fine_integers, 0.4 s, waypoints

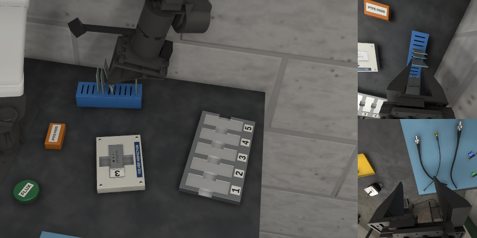R 398 -295 116, -7 -1 -100, 0 100 -1, 75. L 234 449 72, -28 2 -96, -15 99 6, 25. Camera 443 -246 711, -7 69 -73, 99 15 5
39823,-29500,11587,-30,-30691,116,7500,23445,44933,7157,2316,-28550,-559,2509

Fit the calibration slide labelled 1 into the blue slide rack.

39822,-29497,11587,-17,-30692,115,7500,23318,45031,7531,2349,-27920,-587,2273
